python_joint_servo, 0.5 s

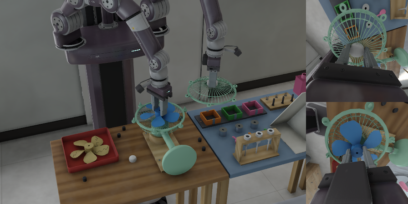R joints -39 39 34 72 0 35 -77, 405 92 895, -1 0 -100, 90 43 -1, 36. L joints 23 32 7 117 0 25 -143, 384 329 967, -1 -1 -100, 87 -49 0, 42. Torso joints 763. Base. Camera 1607 -294 1792, -79 24 -56, 30 95 -3
right.servo_j([-0.681, 0.687, 0.589, 1.264, 0.005, 0.609, -1.337])
right.gripper.move(0.036)
left.servo_j([0.406, 0.559, 0.114, 2.046, 0.003, 0.429, -2.495])
left.gripper.move(0.042)
torso.move(0.763)
base.move(0.000, 0.000, 0.000)

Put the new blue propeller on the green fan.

right.servo_j([-0.679, 0.716, 0.593, 1.247, 0.002, 0.589, -1.337])
right.gripper.move(0.000)
left.servo_j([0.405, 0.559, 0.114, 2.045, 0.002, 0.430, -2.493])
left.gripper.move(0.032)
